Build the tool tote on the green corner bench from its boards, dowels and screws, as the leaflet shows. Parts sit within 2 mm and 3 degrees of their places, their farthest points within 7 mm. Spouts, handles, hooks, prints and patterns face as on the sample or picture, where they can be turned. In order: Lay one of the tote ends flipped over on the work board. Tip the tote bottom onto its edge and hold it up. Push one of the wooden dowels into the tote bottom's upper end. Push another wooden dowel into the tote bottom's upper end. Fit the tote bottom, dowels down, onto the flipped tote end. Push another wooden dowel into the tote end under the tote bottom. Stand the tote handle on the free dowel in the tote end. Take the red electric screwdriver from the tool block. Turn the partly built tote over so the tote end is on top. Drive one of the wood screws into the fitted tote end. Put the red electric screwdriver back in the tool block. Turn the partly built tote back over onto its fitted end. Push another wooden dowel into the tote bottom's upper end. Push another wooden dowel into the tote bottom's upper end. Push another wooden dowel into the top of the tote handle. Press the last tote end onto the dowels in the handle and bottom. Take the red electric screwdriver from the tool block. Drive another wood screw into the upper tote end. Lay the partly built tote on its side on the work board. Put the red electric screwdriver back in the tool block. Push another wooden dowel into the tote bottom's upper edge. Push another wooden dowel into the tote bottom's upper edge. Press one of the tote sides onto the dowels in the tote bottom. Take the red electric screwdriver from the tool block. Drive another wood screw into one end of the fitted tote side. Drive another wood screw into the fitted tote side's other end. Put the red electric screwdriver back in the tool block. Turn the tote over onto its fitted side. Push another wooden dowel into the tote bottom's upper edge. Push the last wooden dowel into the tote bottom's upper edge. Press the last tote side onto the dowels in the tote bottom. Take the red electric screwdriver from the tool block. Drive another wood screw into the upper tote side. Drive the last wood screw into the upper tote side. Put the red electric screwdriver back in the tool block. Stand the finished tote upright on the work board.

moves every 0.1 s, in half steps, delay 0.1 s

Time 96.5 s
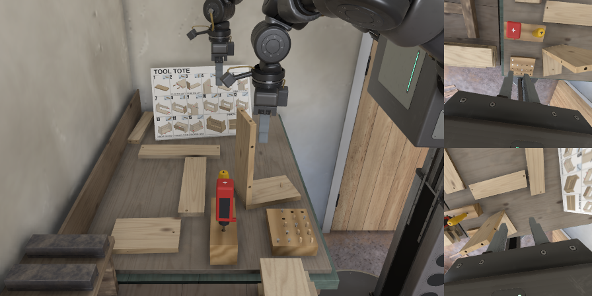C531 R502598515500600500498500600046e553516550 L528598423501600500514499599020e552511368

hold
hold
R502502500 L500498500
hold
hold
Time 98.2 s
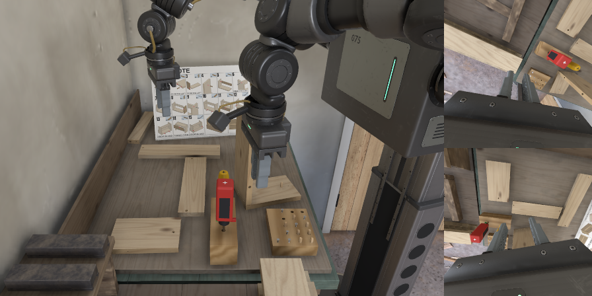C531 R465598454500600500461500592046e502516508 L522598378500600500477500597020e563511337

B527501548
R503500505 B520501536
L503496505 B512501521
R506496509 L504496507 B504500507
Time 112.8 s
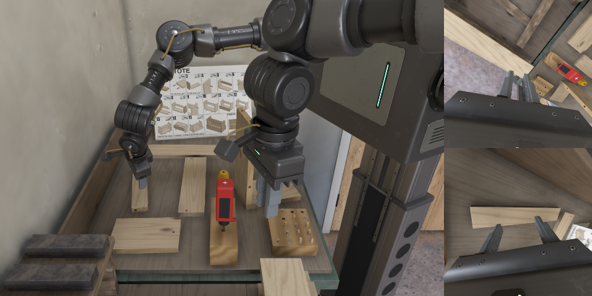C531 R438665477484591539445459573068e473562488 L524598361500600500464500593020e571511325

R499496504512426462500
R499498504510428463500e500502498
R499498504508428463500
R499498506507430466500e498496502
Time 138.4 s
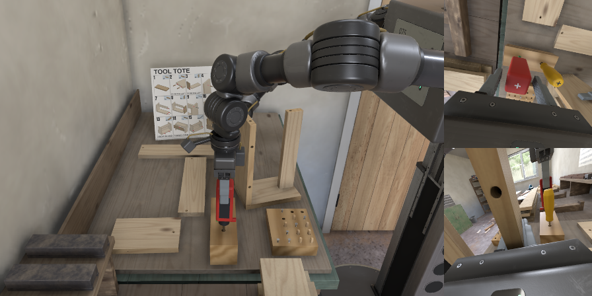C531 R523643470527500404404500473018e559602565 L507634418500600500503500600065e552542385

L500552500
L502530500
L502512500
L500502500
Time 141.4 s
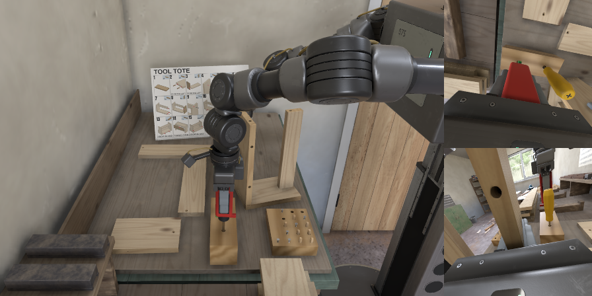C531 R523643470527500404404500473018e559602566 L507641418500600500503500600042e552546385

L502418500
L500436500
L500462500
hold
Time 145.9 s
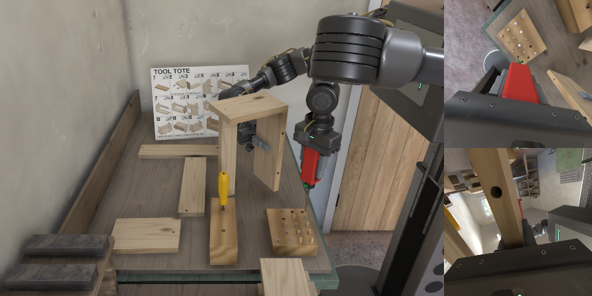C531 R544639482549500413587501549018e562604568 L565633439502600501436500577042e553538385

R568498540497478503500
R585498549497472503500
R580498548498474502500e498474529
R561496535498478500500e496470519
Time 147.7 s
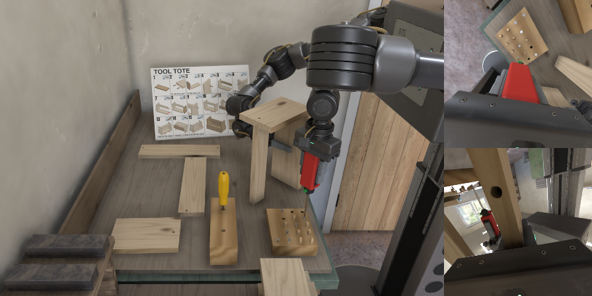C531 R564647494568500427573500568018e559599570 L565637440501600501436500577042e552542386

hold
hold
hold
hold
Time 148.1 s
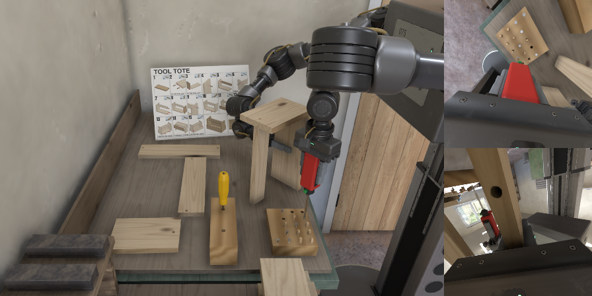C531 R564647494568500427573501568018e559599570 L565638440501600500436500577042e552542386

hold
hold
hold
hold
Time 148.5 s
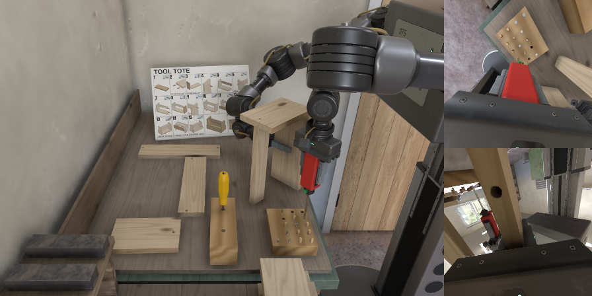C531 R564647494568500427573501568018e559599570 L565638440501600500436500577042e552542386

hold
L500494500
L500484500
L500470500e505470497
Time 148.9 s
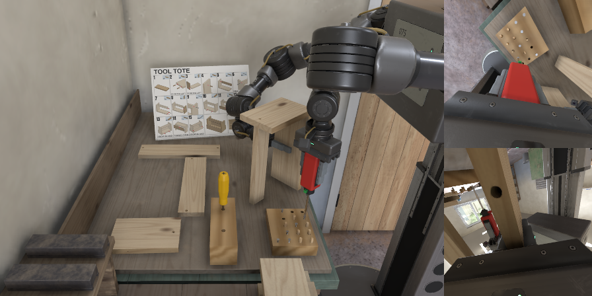C531 R564647494568500427573500568018e559599570 L565638439501600500436500577042e552542386

L502458500e509458494
L500444500e513450493
L498432502e516440490
L492418508e521430493
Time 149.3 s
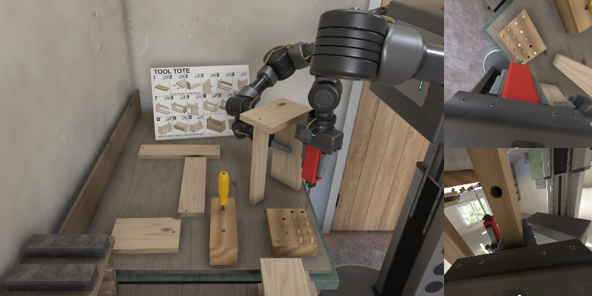C531 R564647494568500427573501568018e559599570 L565632439501600501436500577042e554535385

L487408513
L478396519
L474390522
L475388524e538418504
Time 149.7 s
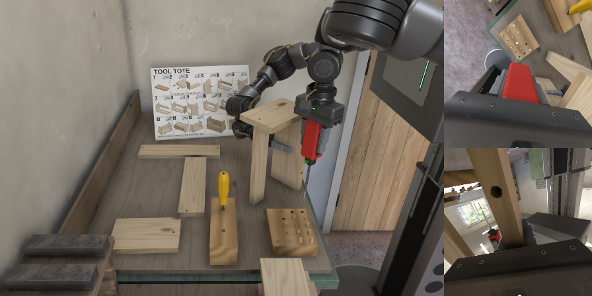C531 R564647494568500427573500568018e559599570 L563615441501600501436500577042e559521385

L475386524e549406516
R500500500498500502500 L473386525e553408519
L473386525e550422522
L475388524e553426527
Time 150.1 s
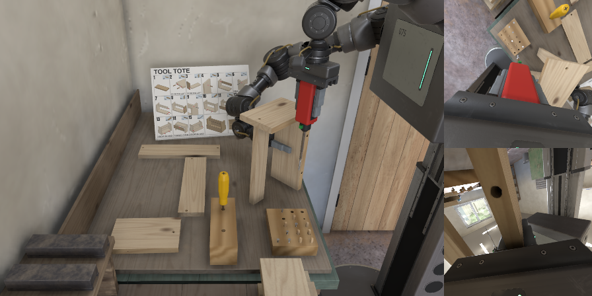C531 R564647494568500427573501568018e559599570 L557589447501600501436500577042e568503387

L473388525e559424536
L469388527e558432546
L464396533500500500500e555438563
L447418547e544454588
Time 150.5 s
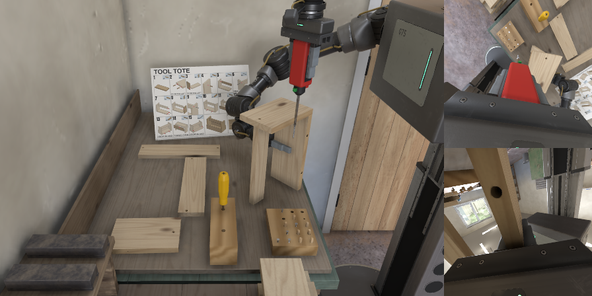C531 R564647494568500427573501568018e559599570 L551567452501600501436500577042e579489394

L429446559e523480610
L420478565e499508615
L422502565e485528608
L448524542e478532564
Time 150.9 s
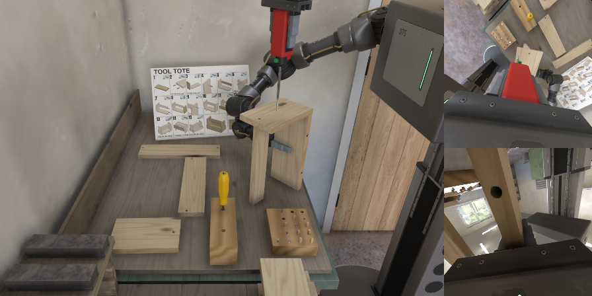C531 R564647494568500427573501568018e559599570 L541555461502600501436501577042e584484415

L476534520e478526521
L492526502e485514497
hold
L502500500
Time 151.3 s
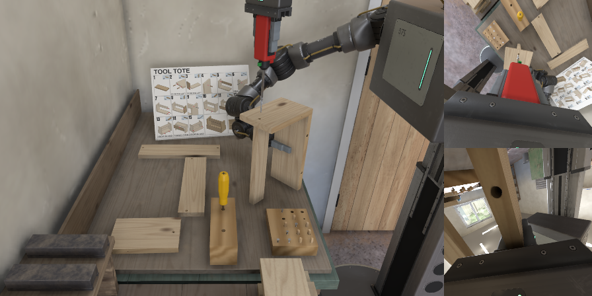C531 R564647494568500427573501568018e559599570 L532560469501600500436500577042e580489423

hold
hold
hold
hold
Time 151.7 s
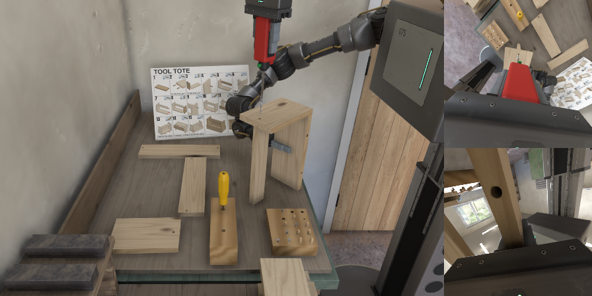C531 R564647494568500427573501568018e559599570 L532560469501600501436500577042e580489423

hold
hold
hold
hold
hold
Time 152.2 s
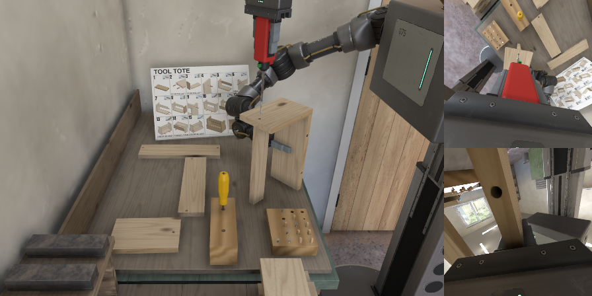C531 R564647494568500427573501568018e559599570 L532560469501600501436500577042e580489423

hold
hold
hold
hold
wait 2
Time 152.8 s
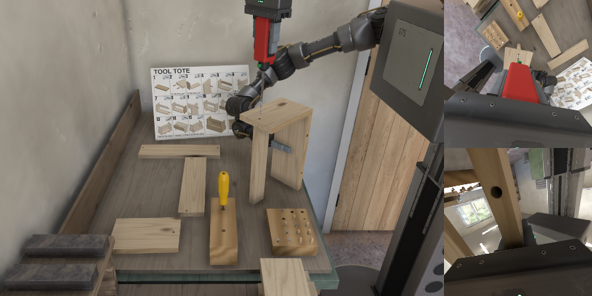C531 R564647494568500427573501568018e559599570 L532560469501600501436500577042e580489423

hold
hold
hold
L498508500
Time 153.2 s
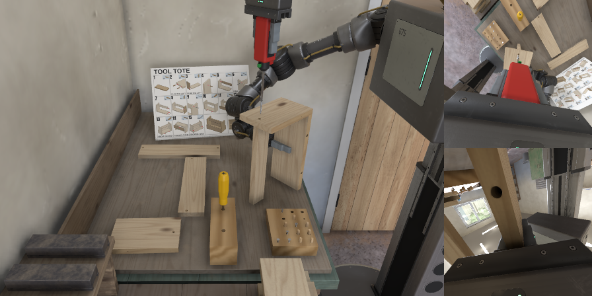C531 R564647494568500427573501568018e559599570 L532560469501600501436500577042e580489423

L496518501502500500500
L498522500
L500518500
L502514500
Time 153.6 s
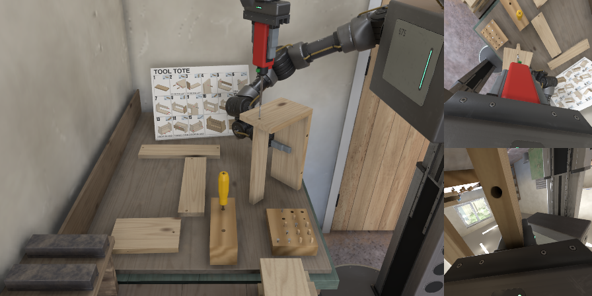C531 R564647494568500427573501568018e559599570 L531564469501600501436500577042e578491422

L502512500
L500506500
hold
hold
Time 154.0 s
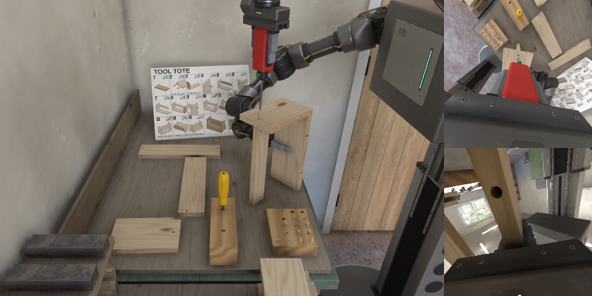C531 R564647494568500427573501568018e559599570 L531567469501600501436500577042e576492421

hold
hold
hold
L502508500
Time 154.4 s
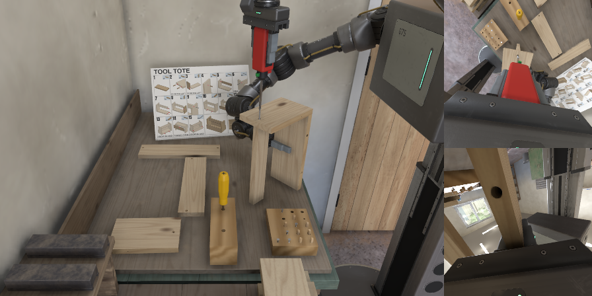C531 R564647494568500427573501568018e559599570 L531567469501600501436500577042e576492421

L502518500
L502520498
L502518498
L502516500
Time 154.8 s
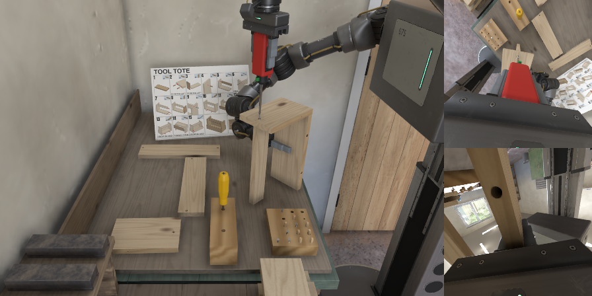C531 R564647494568500427573501568018e559599570 L531570469501600502436500577042e575493420

L502520500
L500524500
L498528500
hold
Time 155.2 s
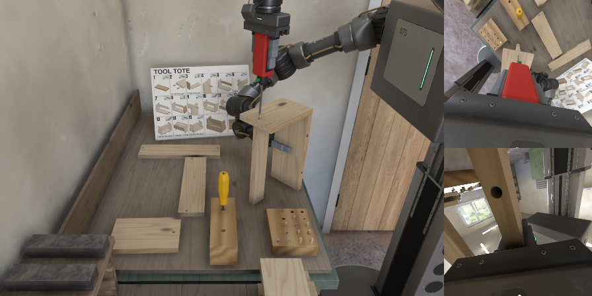C531 R564647494568500426574501568018e559599569 L531570469500600502435499576042e574494419

L498528500
hold
L498528500
hold
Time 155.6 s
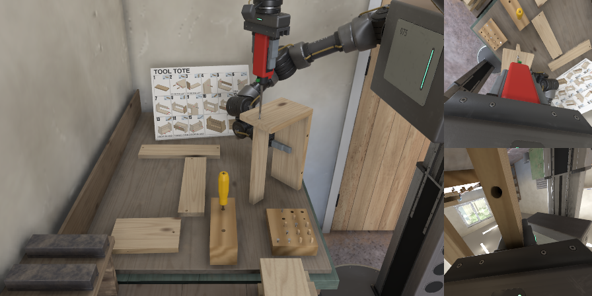C531 R564647494568500426574501568018e559599570 L531570469500600502435499576042e574494419

L498528500
hold
L498528500
hold
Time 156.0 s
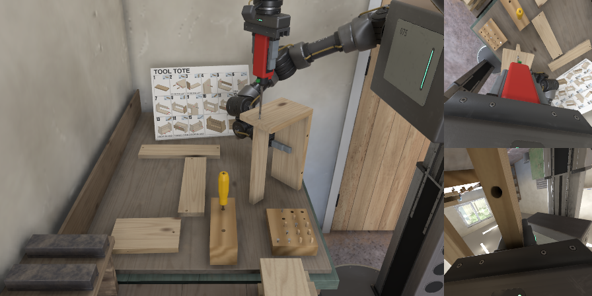C531 R564647494568500426574501568018e559599570 L531571469500600502435499576042e574494419

hold
L498528500
hold
hold
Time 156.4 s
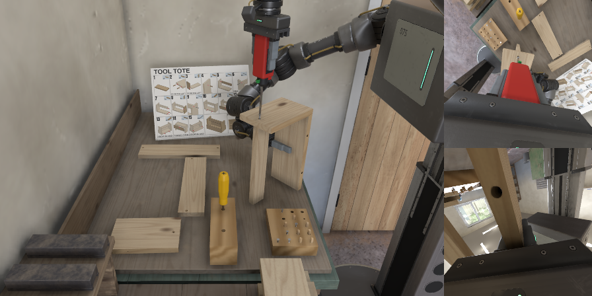C531 R564647494568500426574501568018e559599570 L531571469500600502435499576042e574494419

hold
L498526500
L498526500500504498500
hold
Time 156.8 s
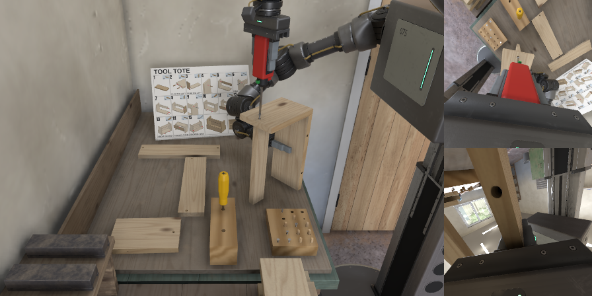C531 R564647494568500426574501568018e559599570 L531571469500600502435499576042e574494419

L498526498
hold
L498526500
hold
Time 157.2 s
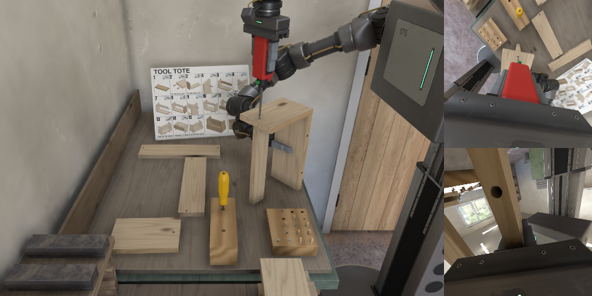C531 R564647494568500426574501568018e559599570 L531572469501600502435499576042e573495419

L498526500
hold
hold
hold
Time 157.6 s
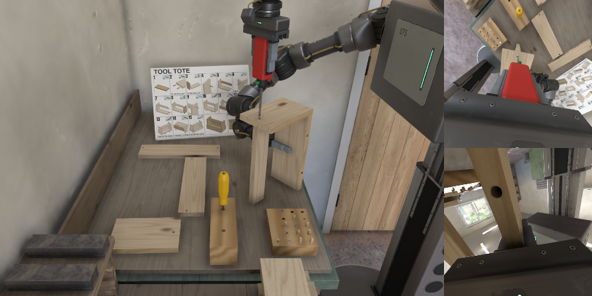C531 R564647494568500426574501568018e559599570 L531572469501600502435499576042e573495419

L500526498
hold
hold
hold
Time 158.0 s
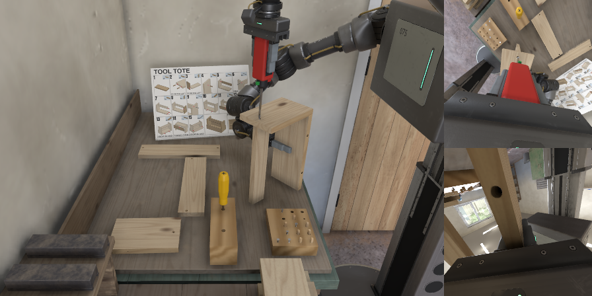C531 R564647494568500426574501568018e559599570 L531572469500600502435498576042e573495418

L498524500
hold
L498524500
hold
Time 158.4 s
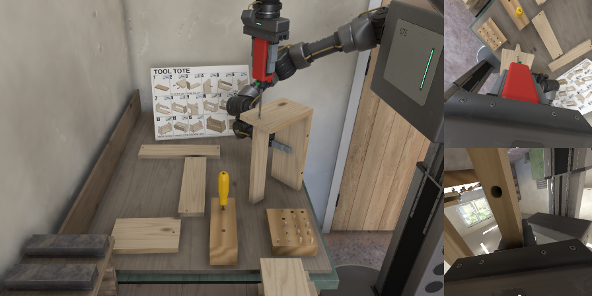C531 R564647494568500426574501568018e560599570 L531573469500600502435499576042e573495418

hold
hold
L500526498
L500528498
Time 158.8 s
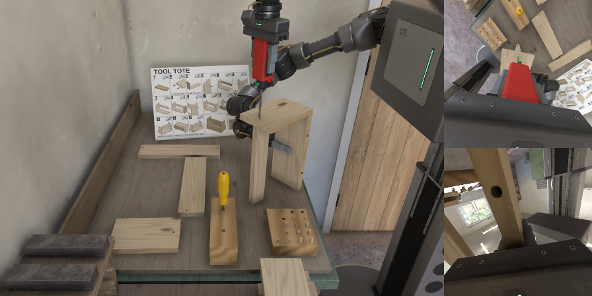C531 R564647494567500426574501567018e560599570 L531573469500600502435499576042e573495419

L498530498
hold
hold
hold
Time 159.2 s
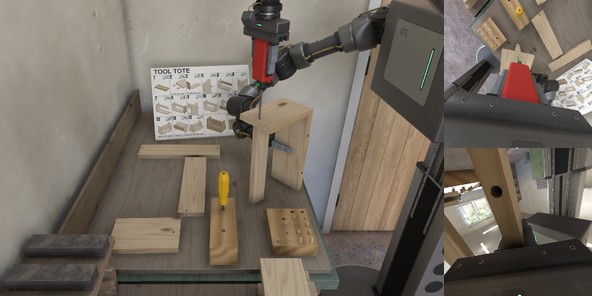C531 R564647494567500426574501567018e560599570 L531573469500600502435498576042e572496418

L498530498
hold
hold
hold
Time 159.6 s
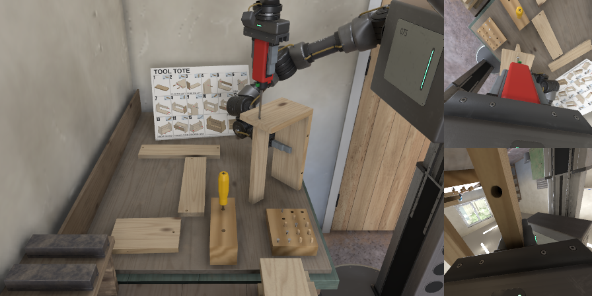C531 R564647494567500426574501567018e560599570 L531574469500600502435498576042e572496418

L498530500
hold
hold
hold
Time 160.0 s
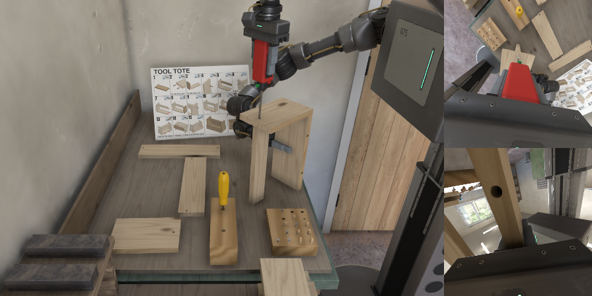C531 R564647494567500426574501567018e560599570 L531574469500600502435498576042e572496418

hold
L498528498
L498528498
hold
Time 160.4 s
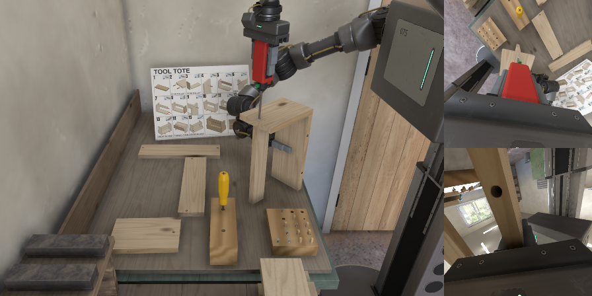C531 R564647494567500426574501567018e560599570 L531574469500600502435498576042e572496418

L498528500
L498530500
hold
hold
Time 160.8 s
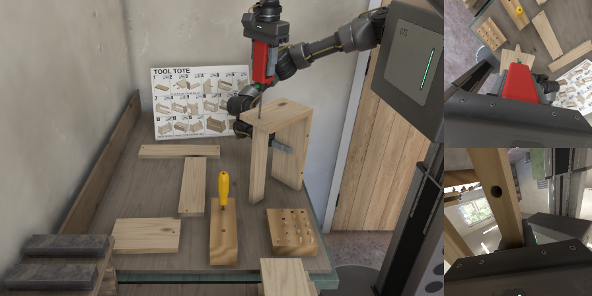C531 R564647494567500426574501567018e560599570 L531575469500600502435498576042e572496418

hold
L498528498
hold
hold
